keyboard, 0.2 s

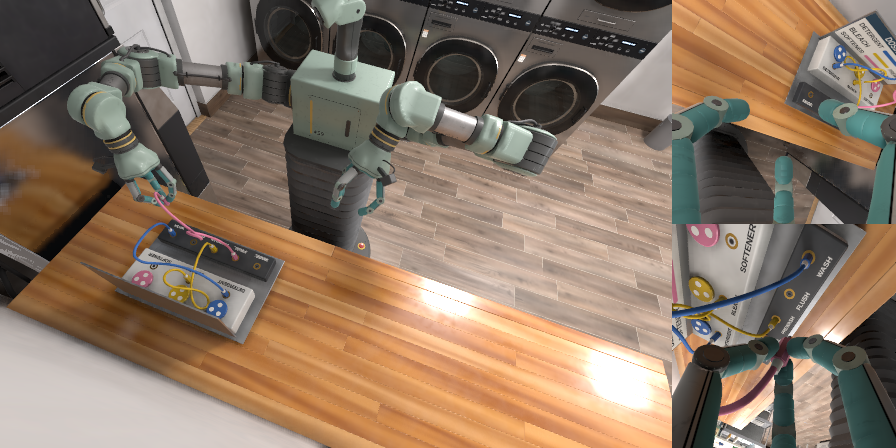R -395 656 464, 24 94 -24, 42 12 90, 9, tips 0 -14 145, 10 6 145, -11 6 145. L 68 560 409, -40 82 -41, -64 -57 -52, 66, tips 0 41 143, 36 -21 143, -35 -20 143. Base. Camera 866, 7 85 53, 100 -8 0

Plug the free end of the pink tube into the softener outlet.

R> a38 f8 s23 i1 j2 x3
